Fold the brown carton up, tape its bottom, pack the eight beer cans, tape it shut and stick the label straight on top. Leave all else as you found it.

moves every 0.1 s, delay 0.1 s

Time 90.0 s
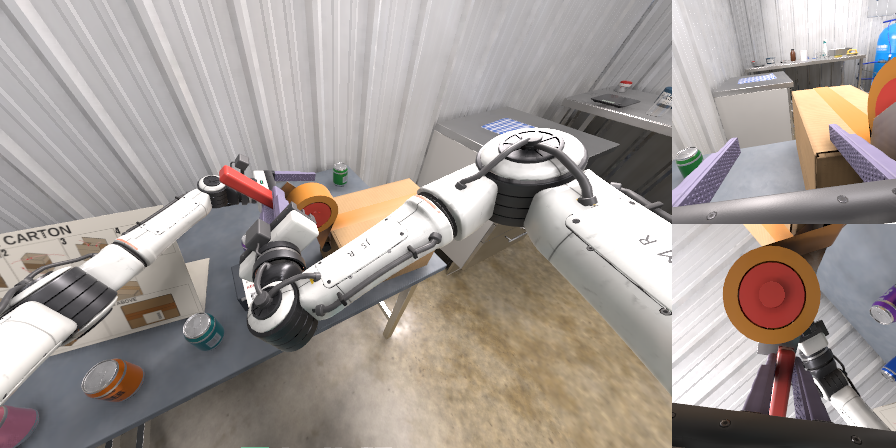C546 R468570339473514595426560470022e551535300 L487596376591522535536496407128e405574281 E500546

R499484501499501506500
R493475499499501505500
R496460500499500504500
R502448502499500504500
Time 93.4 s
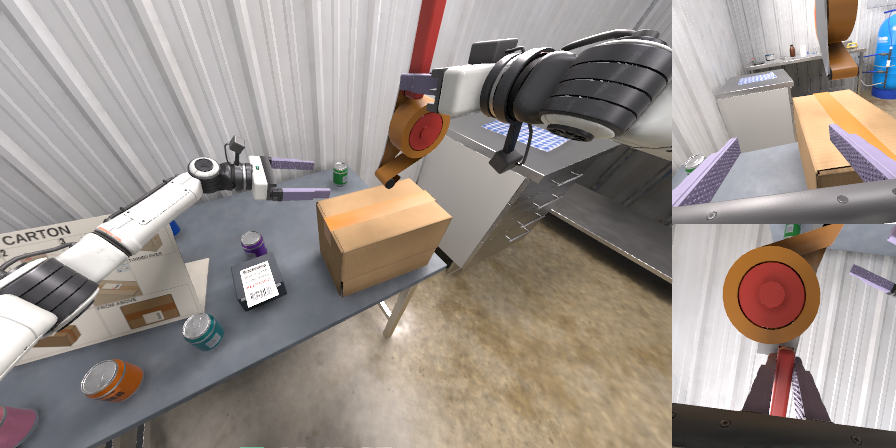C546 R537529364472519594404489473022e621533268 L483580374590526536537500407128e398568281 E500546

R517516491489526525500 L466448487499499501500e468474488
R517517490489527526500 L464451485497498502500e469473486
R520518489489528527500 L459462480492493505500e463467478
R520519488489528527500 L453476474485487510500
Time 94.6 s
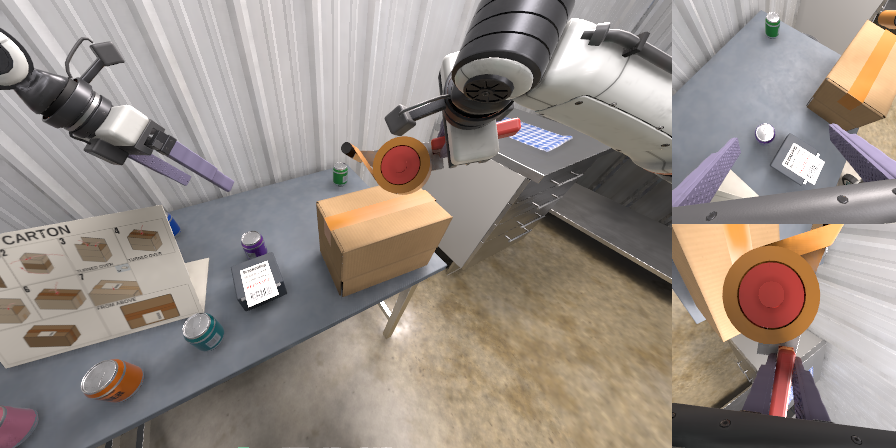C546 R548554347529574560510435575022e599529289 L423570337523593527595484472128e370532258 E500546

R479520480488531527500e489476503 L451512461473477518500
R474519480489531527500e491478501 L454510462474478517500
R471517479489531527500e494478498 L470505475482486512500
R470517479489531527500e500481495 L489501490492495505500
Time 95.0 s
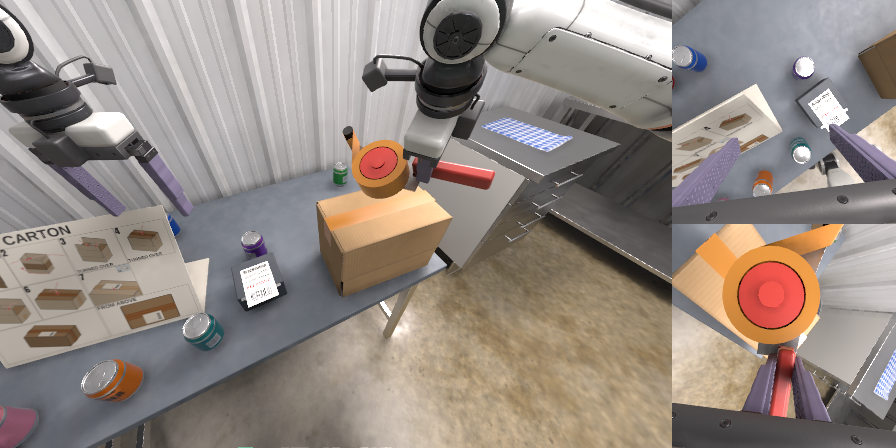C546 R539562339521591536559458569022e593519290 L408573324501600502600499500128e372529261 E500546

R469517480489531527500e503495497
R471515481490530526500e509510498
R496511481492521520500e525515490
R526505482496511512500e541514478
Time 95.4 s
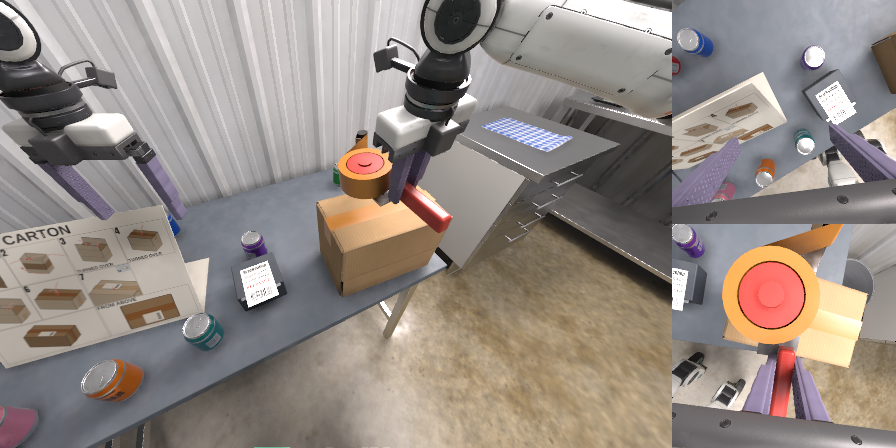C546 R530569331499599517591494542022e597520288 L408573324500600500600500501128e372528262 E500546

R550502482499504506500e550513467
R561500482500500502500e551512459
R566499482500498500500e547511454
R567498482500497499500e542512451 L500501500
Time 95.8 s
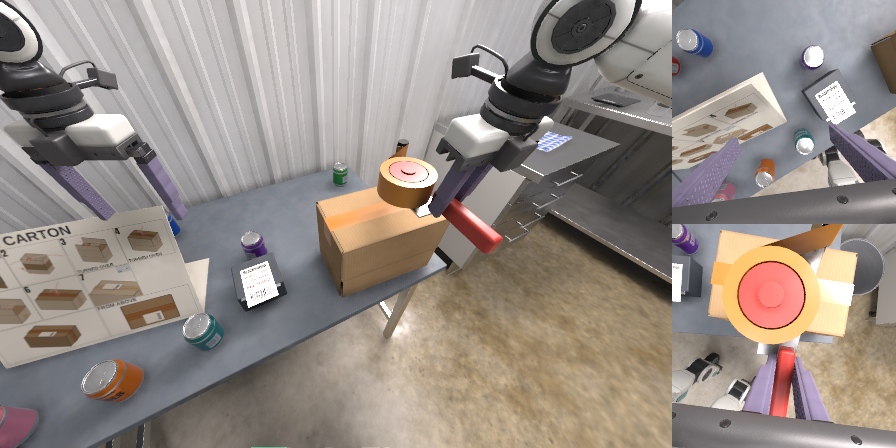C546 R554570323493599515592500539022e618525272 L408573324500600500600500501128e372529262 E500546

R567498482501497499500e536512449
R567498482501497499500e530510448
R566498482501497500500e524508448
R566499482501498500500
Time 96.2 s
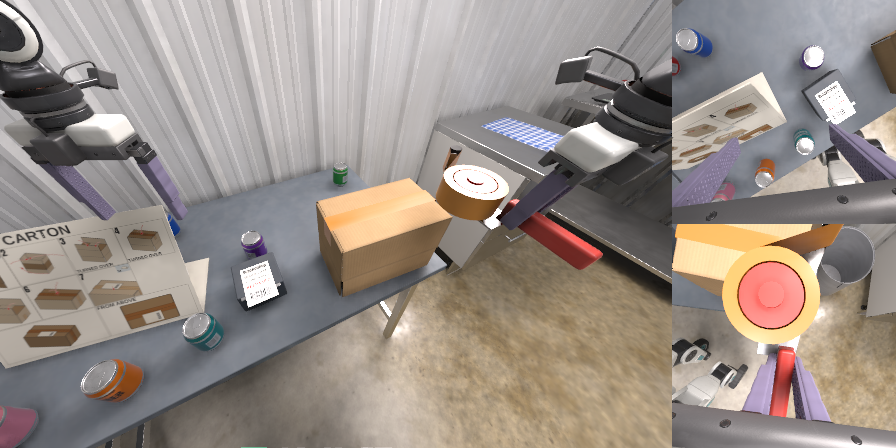C546 R583569315493599515590500544022e631529250 L408573324500600500600500501128e372529262 E500546

R567499483501498499500
R567499483500498499500
R566498483500498500500
R566498482501497500500
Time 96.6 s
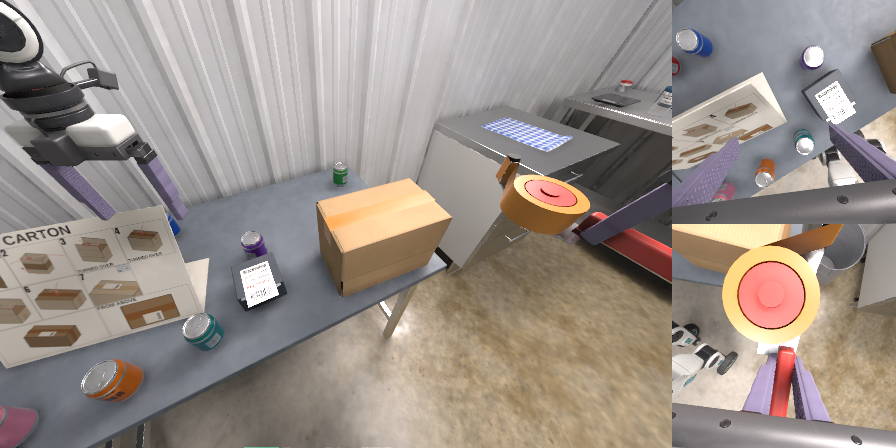C546 R612570308492599515588500547022e636534232 L408573324500600500600500501128e372529262 E500546

R566499482
R566499483501498499500
R566498483501498499500
R566498483501498500500
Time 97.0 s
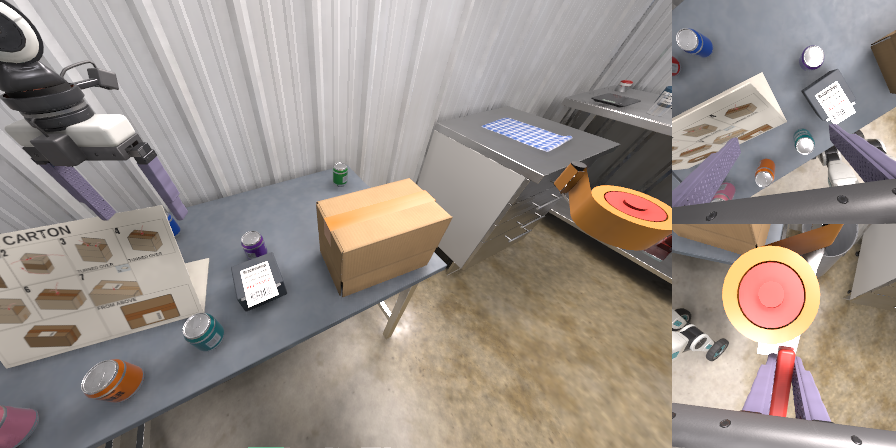C546 R641570300492599515586500550022e636535223 L408573324500600500600500501128e372529262 E500546

R566499483501497500500
R566501483
R562512485501498499500
R556525486500498499500
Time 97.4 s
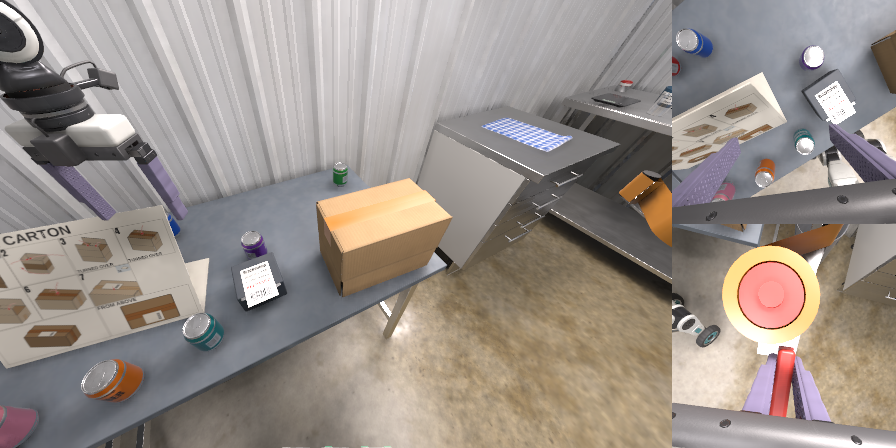C546 R669572292490598515585500553022e636534225 L408573324500600500600500501128e372529262 E500546

R541543490500498499500
R523557495
R510565498
R502567501
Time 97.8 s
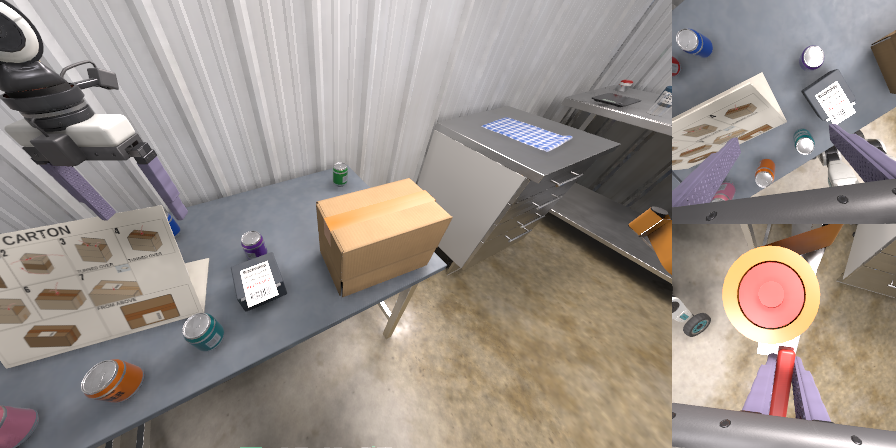C546 R682595289492599514584499555022e636536225 L408573324500600500600500501128e372529262 E500546

R498568502
R498565502
R498542501
R498515500
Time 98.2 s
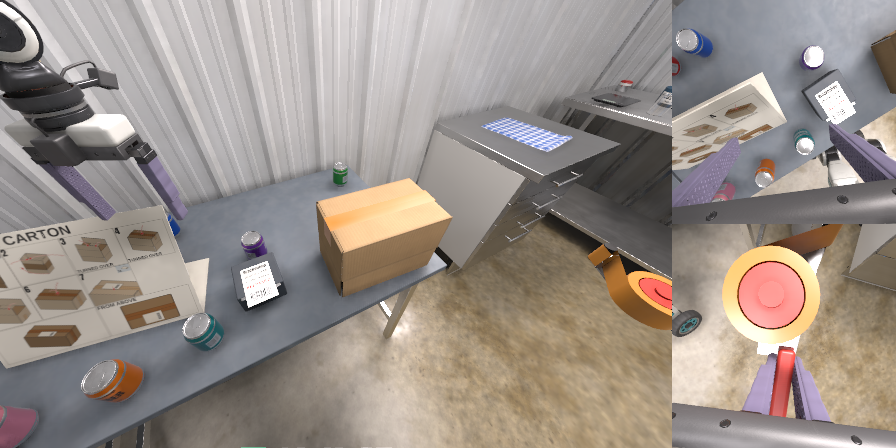C546 R682621289492599514584499555022e636537227 L408573324500600500600500501128e372529262 E500546

hold
hold
hold
hold
R499498501501500502500
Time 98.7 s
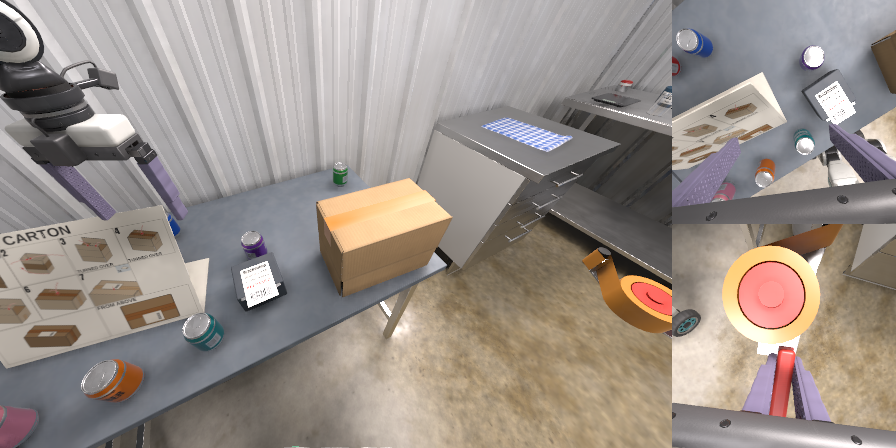C546 R682621289492599514584499555022e636538227 L408573324500600500600500501128e372529262 E500546

R498497500 L499501501
hold
hold
hold
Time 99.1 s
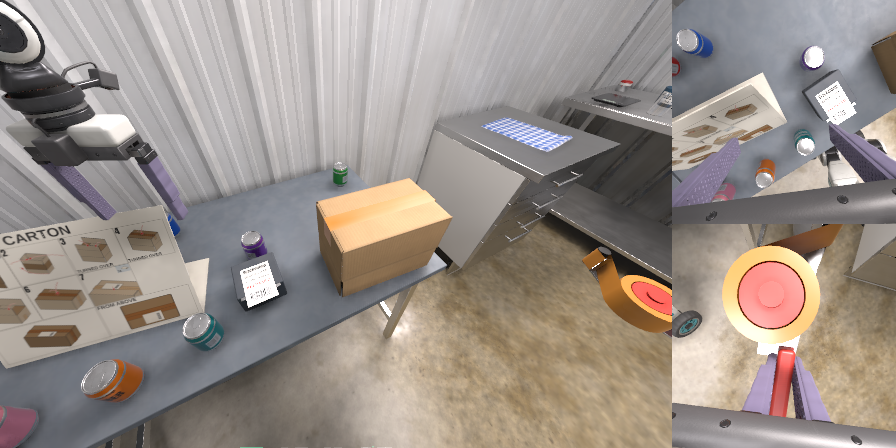C546 R681621289491599515584500555022e636538227 L408573324500600500600500501128e372529262 E500546

B504500503
B515500513
B531501527
R498499504500499501500 L498502502 B543502539
R498499505 B547502542
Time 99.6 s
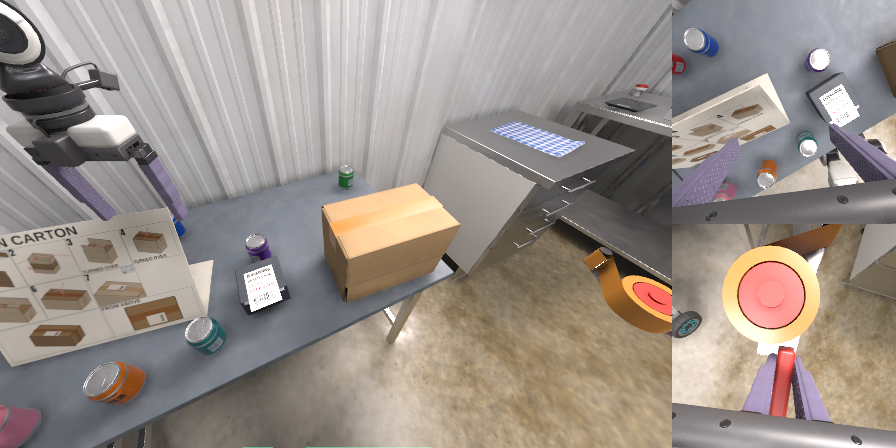C546 R681621289490598515583500555022e636538227 L407573324500600500600500501128e372529262 E500546

B542501537
B528500525
B511500511
R500497496 L501498497 B500500505
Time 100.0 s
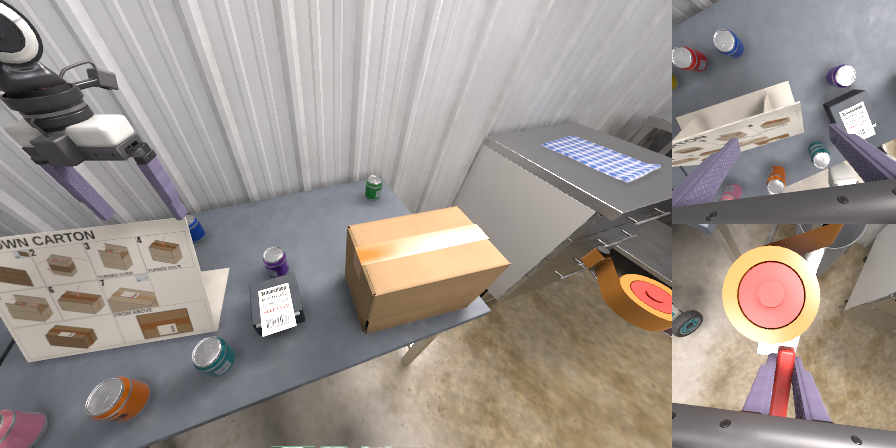C546 R681621289490599514583500556022e636538227 L407574324500600500600500501128e372529261 E500546

R500497496 B497500509
B498500518
B499500526
R499498502 B500500534
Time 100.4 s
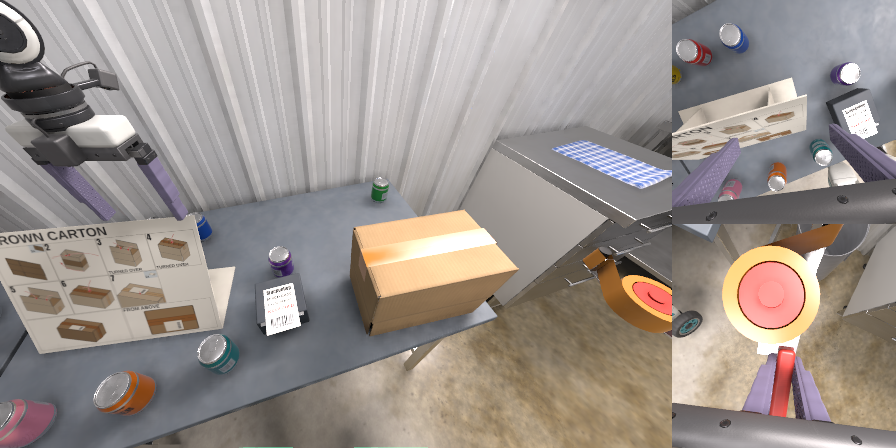C546 R681621289490598515583500556022e636538229 L408573324500600500600500501128e371529260 E500546

L499500499 B500500541
R499498501 B499500547
R498498501 B499500552
L499500499 B499500558
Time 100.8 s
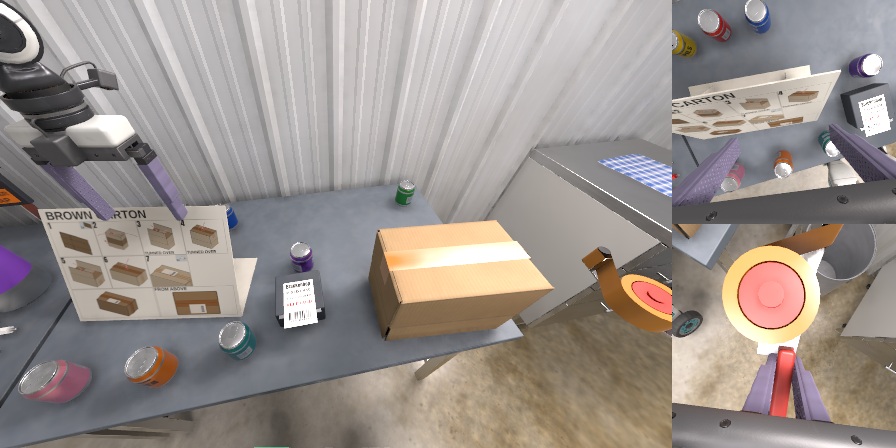C546 R681621290490598514583500556022e636538230 L407573324500600500600500501128e371529259 E500546

B499500564
R499498501 B498500569
B498500572
L499500499 B498500576
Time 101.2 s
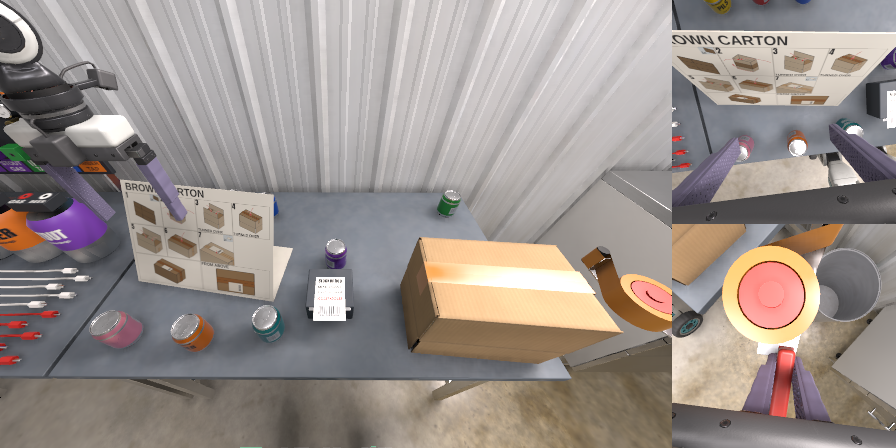C546 R681621290490598514583500556022e636538231 L407573324500600500600500501128e370529258 E500546

B498500579
L499500500 B498500581
B499500582
B498500583
